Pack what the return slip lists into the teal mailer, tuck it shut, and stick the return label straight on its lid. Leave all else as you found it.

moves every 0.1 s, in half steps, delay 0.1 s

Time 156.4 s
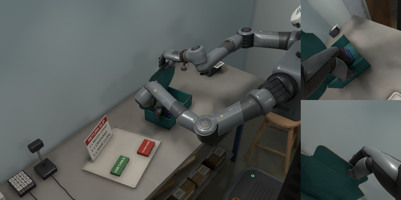C540 R507724579462589525427454551003t516537624i524556625m506556625r486559621e616703611 L502777542500600499439499421004t517466624i524445624m506446625r487447621e547721466

Rt501505498i500495498m500498499r501493500
Rt502517493i499490495m500496497r501492500
Rt504528487i499484492m500494496r501492499
Rt505531485i499483492m500493496r500495498
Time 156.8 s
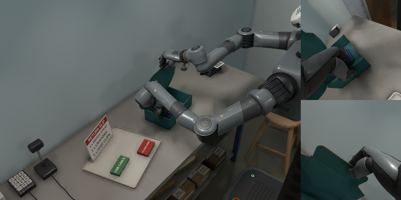C540 R507724579462589525427454551000t516538624i524553625m506554624r487554622e616703611 L502777542500600499439499421004t517466624i524445624m506446625r487447621e547721466

Rr501493497
hold
Rr500494497
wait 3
R500500500500500504500
R502504500507500512500e500498504
R504512498513502519500
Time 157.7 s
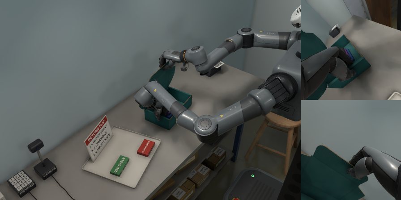C540 R507724579460588526427453550000t516540623i524553625m506554624r487554621e616703611 L502777542500600499439499421004t517466624i524445624m506446625r487447621e547721466

R506516498517502525500
R506518498520502527500 L500500500500502500500
R506520498520502529500
R508520498520502529500 L498502500500502500500
